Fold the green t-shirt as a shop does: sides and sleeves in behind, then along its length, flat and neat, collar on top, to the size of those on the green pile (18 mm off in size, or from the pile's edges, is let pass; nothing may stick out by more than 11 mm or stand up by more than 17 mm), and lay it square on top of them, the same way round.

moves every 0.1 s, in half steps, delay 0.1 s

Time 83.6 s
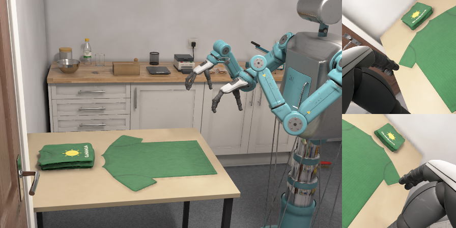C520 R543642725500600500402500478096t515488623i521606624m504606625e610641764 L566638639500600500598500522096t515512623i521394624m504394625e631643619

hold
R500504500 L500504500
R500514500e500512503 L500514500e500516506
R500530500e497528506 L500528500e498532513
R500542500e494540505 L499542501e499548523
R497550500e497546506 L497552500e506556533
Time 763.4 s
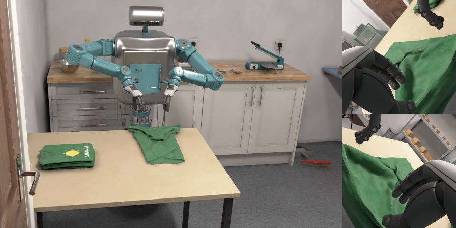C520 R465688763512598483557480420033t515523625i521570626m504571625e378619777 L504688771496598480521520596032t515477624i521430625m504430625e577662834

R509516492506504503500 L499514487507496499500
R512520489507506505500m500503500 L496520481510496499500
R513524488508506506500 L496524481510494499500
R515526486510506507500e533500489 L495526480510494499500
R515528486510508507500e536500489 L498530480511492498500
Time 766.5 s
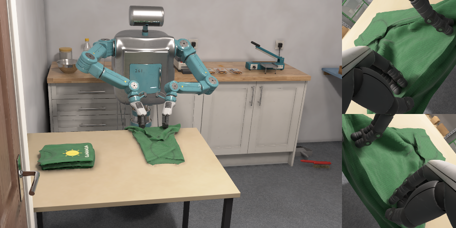C520 R470711758500600500548500412006t515536625i521555626m504558625e394628772 L503711762500600500511500599014t515470624i521439625m504442625e567668828

Rt500505500i500492498m500495500 Lt500496500i500505500m500505500
Rt500505500m500495500 Lt500496500i500505500m500505500
Rt500507500m500494500 Li500505500m500505500
Rt500508499m500494499 Lt499496500i500505500m500506500
Rt500504498i500498499m500494499 Lt499496501i500505500m500506500
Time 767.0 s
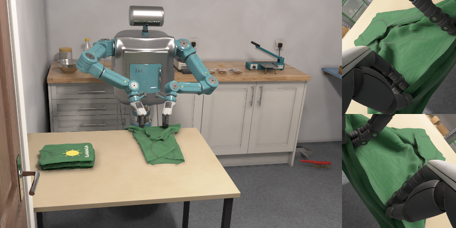C520 R470711758500600500548500412000t515538626i521550626m504551626e394628772 L503711762500600500511500599002t515464624i521446626m504449626e567668828

Rt501513495i499493497m501497498 Lt500496500i500506499
Rt502520493i499489496m501495497 L500502500t500494500i500506499
Rt503526490i498487494m501494496 Lt500492499
Rt503526490 Lt501489497i499506498m500505497
Ri497488494 Lt502481493i498512495m500507496
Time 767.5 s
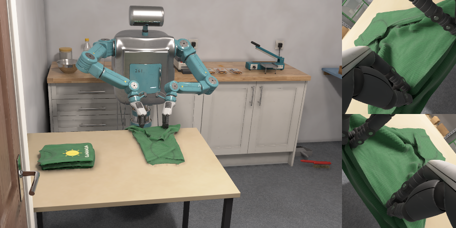C520 R470711758500600500548500412000t514541625i522546624m504551625e394628772 L503711762500600500511500599000t515463626i521449626m504452627e567668828

Lt503474489i498517493m501509494
R501500499
Lt503475490
R501500499 L500500497
R502500496
L499500496
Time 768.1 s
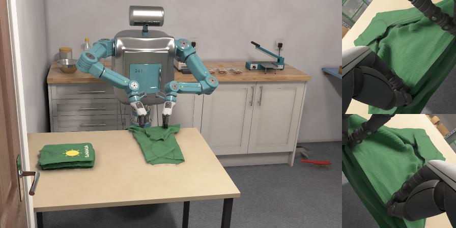C520 R470711757500600500548500412000t514541625i521547624m504551626e394628772 L503711762500600500511500599000t515463625i519450625m506452626e567668828

R502500496 L499500496
R502500496 L500498494
R503500494
L499500496
R503500497 L499500496
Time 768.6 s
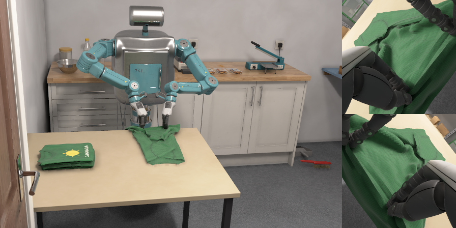C520 R471711756500600500548500412000t514541625i521547624m504551626e394628772 L503711761500600500510500599000t515463625i519450625m506452626e567667827

hold
R503498497 L502498496
R502498496 L500498494
R502498496
R502500496 L499500496
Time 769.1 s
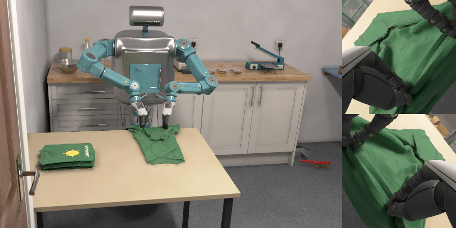C520 R471711755500600500548500412000t514541625i521547624m504551626e395628772 L503710760500600500510500599000t515463625i519450625m506452626e566667827

hold
hold
hold
hold
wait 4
R499494501496500498500 L500494503494500500500
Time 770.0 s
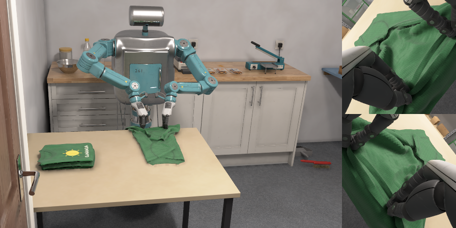C520 R472711755500600500548500412000t514541625i521547624m504551626e395628772 L503710760500600500511500599000t515463625i519450625m506452626e566667827

R498490504490500495500 L500490506489500500500
R497486508485500492500 L498486510484500501500
R498484510482500489500 L497484511481500504500
R498482510482500489500 L498484513480500502500
R497482511482500489500 L500482511480500502500
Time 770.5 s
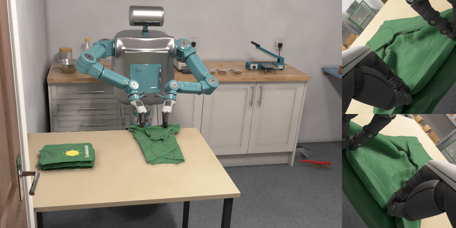C520 R471707756506599489547487413000t514541625i521547624m504551626e391630773 L503707761498599488510512599000t515463625i519450625m506452626e569669831

R498484510485500492500e491506502 L500486511482500501500
R498490507488500492500e496504501 L500488508484500501500
R500494503e499504501
R499500501497500500500 L500498500
hold
